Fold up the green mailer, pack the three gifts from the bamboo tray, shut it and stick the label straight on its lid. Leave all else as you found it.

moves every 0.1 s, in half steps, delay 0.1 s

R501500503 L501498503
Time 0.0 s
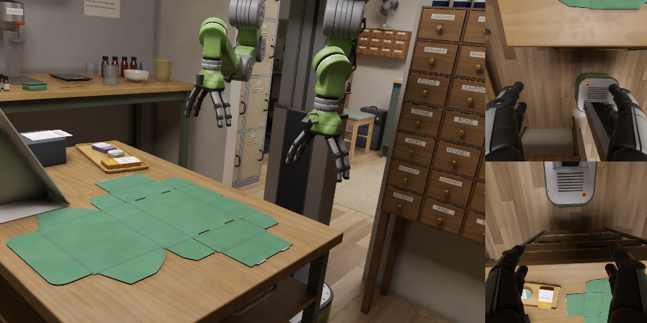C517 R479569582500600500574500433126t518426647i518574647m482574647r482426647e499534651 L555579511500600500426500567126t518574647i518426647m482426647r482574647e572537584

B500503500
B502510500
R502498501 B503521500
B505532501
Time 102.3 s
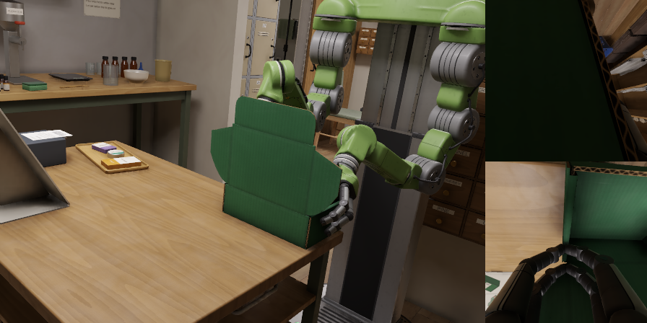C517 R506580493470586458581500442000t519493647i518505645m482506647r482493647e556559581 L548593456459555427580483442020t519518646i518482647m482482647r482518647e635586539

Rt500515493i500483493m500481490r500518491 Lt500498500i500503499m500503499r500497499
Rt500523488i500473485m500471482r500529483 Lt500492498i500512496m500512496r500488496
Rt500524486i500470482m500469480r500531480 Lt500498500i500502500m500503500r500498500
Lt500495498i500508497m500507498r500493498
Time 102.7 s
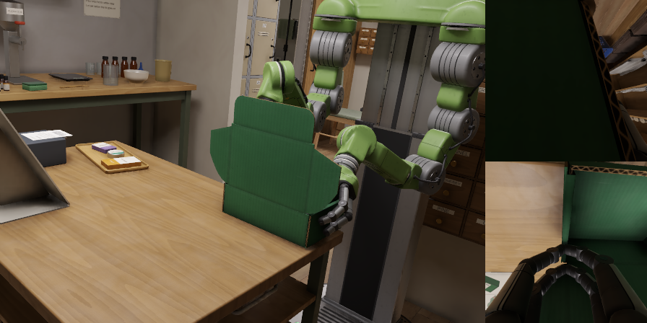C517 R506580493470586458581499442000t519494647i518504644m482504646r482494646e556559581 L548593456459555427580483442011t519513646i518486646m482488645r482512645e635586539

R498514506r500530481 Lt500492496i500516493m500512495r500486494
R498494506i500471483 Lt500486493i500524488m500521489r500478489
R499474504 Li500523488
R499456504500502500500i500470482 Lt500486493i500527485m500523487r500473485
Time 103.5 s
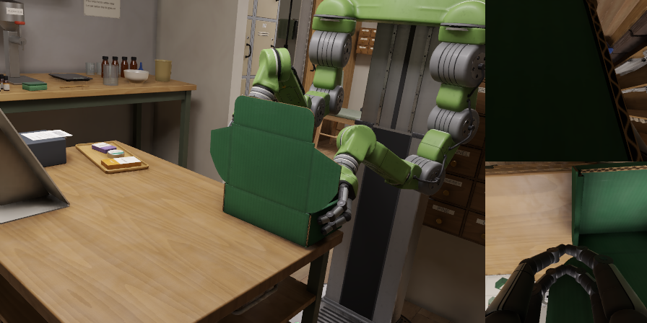C517 R501575499469588464572497430000t519494647i518505646m482505646r482494646e555555580 L548593456459555427580483442004t519509644i518489645m482492644r482511645e635586539

R450508566502550486500t500495500i500508501m500507501r500494501 L497500514498506499500
R451510569503550486500i500504501m500504501r500497501 L494500530498516499500
R451506569503548486500t500494500i500508500m500507500r500493500e481490505 L494498530500516500500
R453506569503548486500i500504500m500504500r500496500e473494504
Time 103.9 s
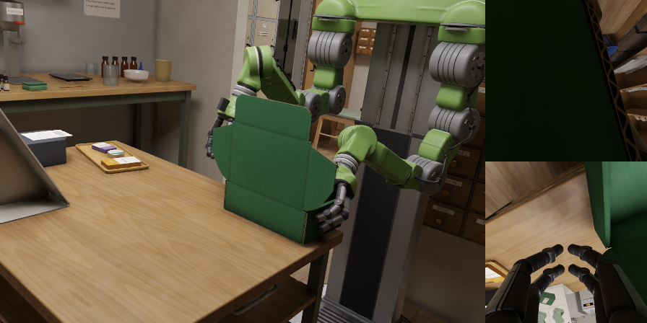C517 R491577513469592477543492410007t519488647i518511646m482511647r482489647e552553583 L547593460455555430576483437004t519509644i518489645m482492644r482511645e637587540

R452508567502548484500t500495500i500506500m500506500r500494500e470494501
R450510566502548484500t500498500i500501500m500502500r500498500e471484503 Le498502499
R450508566503548486500t500495500i500506500m500506500r500494500 L502500501
R452506567503548486500t500497500i500503500m500503500r500497500
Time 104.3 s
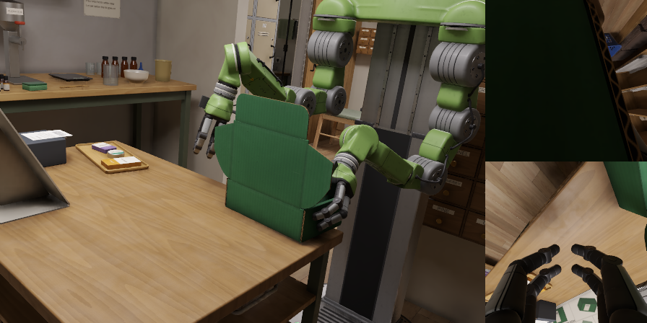C517 R480579527474596488508490401017t519483647i518516646m482516647r482484647e547551584 L547593461453555431575483436004t519509644i518489645m482492644r482511645e638587541

R452506567503548486500t500495500i500507500m500506500r500494500
R452506567503548486500t500498500i500502500m500502500r500498500
R452508567503548486500t500495500i500506500m500506500r500494500
R449508568502548486500t500497500i500502500m500502500r500498500
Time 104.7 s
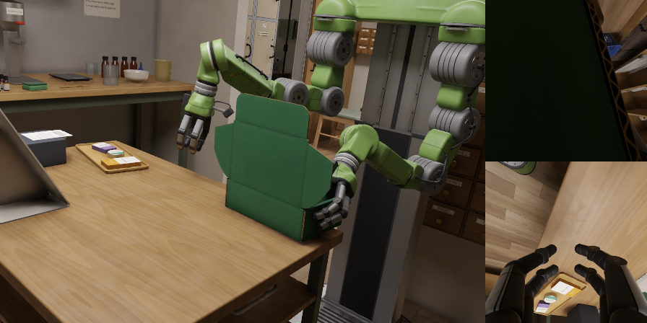C517 R471581539480598497478493403027t519478647i518521646m482521647r482479647e540545586 L547593461453555431575483436004t519509644i518489645m482492644r482511645e638587541

R449508568502548486500t500494500i500506500m500506500r500494500
R452506567503548486500t500490500i500510500m500510500r500490500
R467504549504534491500t500489500i500512500m500512500r500488500
R487500523501516496500r500491500
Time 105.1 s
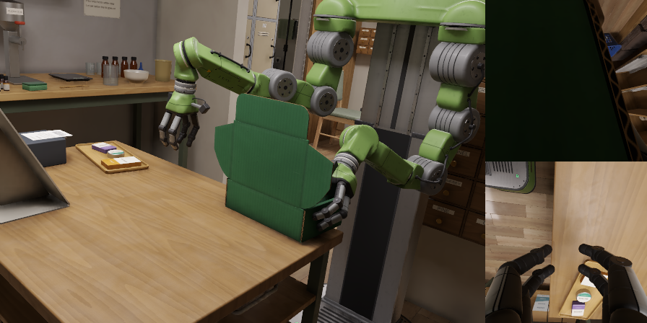C517 R459583555493600505442500418045t519469647i518530646m482530647r482471647e531539588 L547593461453555431575483436004t519509644i518489645m482492644r482511645e638587541

hold
hold
hold
Lm500521488
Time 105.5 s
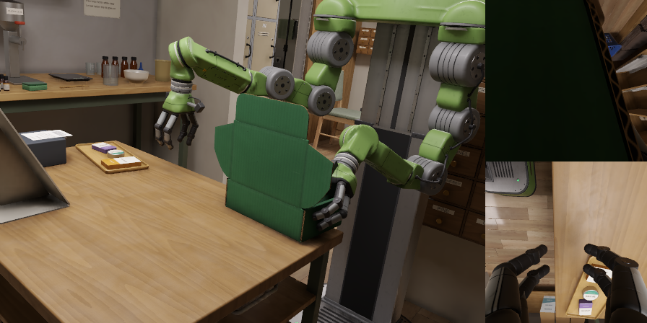C517 R459583556494600505439500420056t519464647i518536646m482536647r482464647e529538588 L547593461453555431575483436004t519509644i518489645m482492644r482511645e638587541

hold
R503498497 L503500499
R505498498
hold
hold
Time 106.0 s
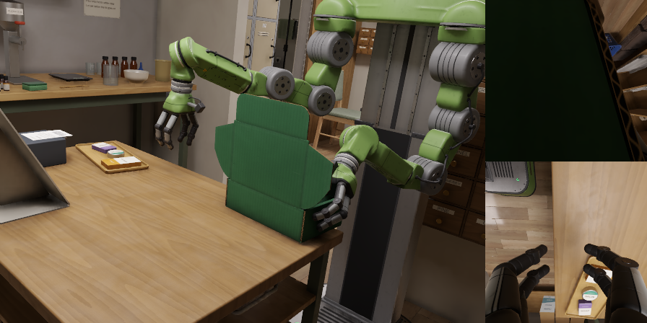C517 R459583556494600505439500420056t519464647i518536646m482536647r482464647e529538588 L547593461453555431575483436004t519509644i518489645m482492644r482511645e638587541

R502498501
B500499500
B502493500
B505482500
B509470501
B512459501
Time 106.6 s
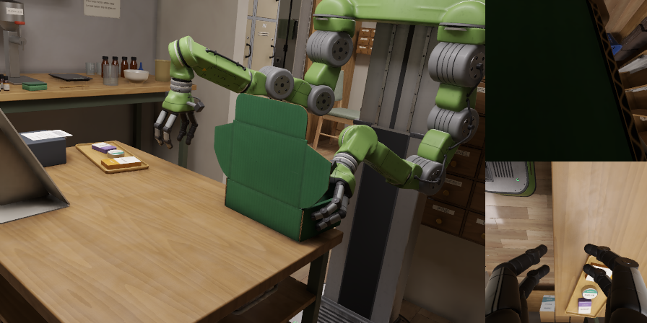C517 R457582556493600505440500420056t519464647i518536646m482536647r482464647e526538589 L545593461453555431575484436004t519509644i518489645m482491644r482511645e635587542

B514451501
B515444501
B517440502
B517439502
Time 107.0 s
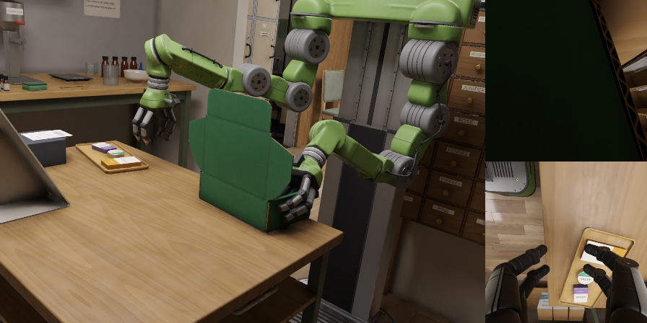C517 R438583565494600505440500420056t519464647i518536646m482536647r482464647e508538598 L526593470454555431575483436004t519509644i518489645m482491644r482511645e617587551

B517439502
B516442502
B516446501
B513453501
